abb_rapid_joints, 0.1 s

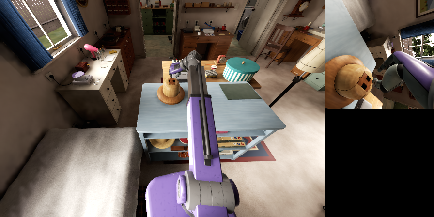R joints 15 105 165 37 -79 -103, 763 -86 262, 51 -15 -85, 21 98 -5, 8, tips 15 28 122, 15 67 123, 6 36 87, -9 32 78, -19 33 70. Torso joints 626. Base. Head -12 49. Camera 30 149 755, 65 -13 -75, -20 -98 0
MoveAbsJ [15.1,105.1,164.8,36.8,-78.7,-103.4], vmax, fine, tool0;
g_MoveTo 8.4;
Set_thumb [15.1,28.2,122.1];
Set_index [15.2,66.7,122.8];
Set_middle [6.0,36.5,86.7];
Set_ring [-8.6,31.6,78.0];
Set_little [-18.6,32.5,70.2];
Set_torso [626.4];
Set_base [0.0,0.0,0.0];
Set_head [-11.5,48.6];

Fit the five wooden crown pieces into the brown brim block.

Stop;
